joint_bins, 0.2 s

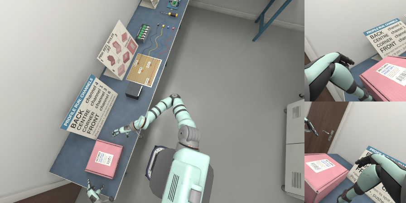R joints 31 59 -33 132 46 -55 75, 456 -116 169, 27 48 -83, 87 25 42, 81, tips 13 -10 103, 18 90 104, 3 90 106. L joints 61 85 -76 126 7 -29 124, 492 201 159, 31 -49 -81, -91 10 -41, 60, tips 13 10 103, 13 -87 104, 5 -37 63. Torso joints 281. Base. Camera 209 -79 1175, 12 -32 -94, -94 -33 0

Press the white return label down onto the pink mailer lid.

128 130 129 128 131 128 129 255 128 128 128 128 128 128 128 128 128 114 151 136 153 120 120 135 190 128 128 128 128 128 128 128 128 128 128 128 128 128
